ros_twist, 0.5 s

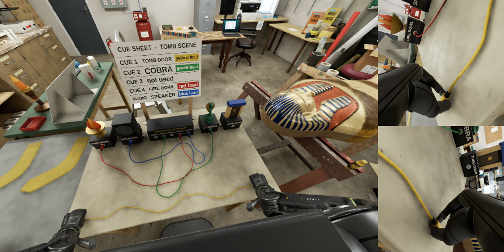R 266 -372 12, 2 -46 -89, 100 3 0, 2, tips 12 28 104, 13 49 105, 5 36 60, -9 34 53, -18 33 48. L 238 436 12, -1 47 -88, -100 -3 -1, 1, tips 13 -30 104, 13 -51 106, 5 -37 58, -8 -34 52, -17 -33 47. Base. Camera 128 -12 682, 64 -10 -76, -15 -99 0

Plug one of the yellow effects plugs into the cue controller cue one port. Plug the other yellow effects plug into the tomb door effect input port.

right_twist: {linear: {x: 0.029, y: -0.002, z: 0.046}, angular: {x: -0.06, y: 0.05, z: 0.24}}
right_gripper: {position: 0.000}
right_thumb: {thumb_x: 0.000, thumb_y: -0.014, thumb_z: 0.005}
right_index: {index_x: -0.002, index_y: 0.013, index_z: 0.005}
right_middle: {middle_x: 0.000, middle_y: 0.000, middle_z: -0.008}
right_ring: {ring_x: 0.000, ring_y: 0.000, ring_z: -0.005}
right_little: {little_x: -0.001, little_y: 0.000, little_z: -0.004}
left_twist: {linear: {x: 0.030, y: -0.038, z: 0.061}, angular: {x: 0.00, y: 0.01, z: -0.23}}
left_gripper: {position: 0.000}
left_thumb: {thumb_x: -0.001, thumb_y: 0.014, thumb_z: 0.005}
left_index: {index_x: -0.002, index_y: -0.014, index_z: 0.006}
left_middle: {middle_x: 0.000, middle_y: 0.000, middle_z: -0.005}
left_ring: {ring_x: 0.000, ring_y: 0.000, ring_z: -0.007}
left_little: {little_x: -0.002, little_y: -0.002, little_z: -0.006}
cmd_vel: {linear: {x: 0.000, y: 0.000}, angular: {z: 0.000}}
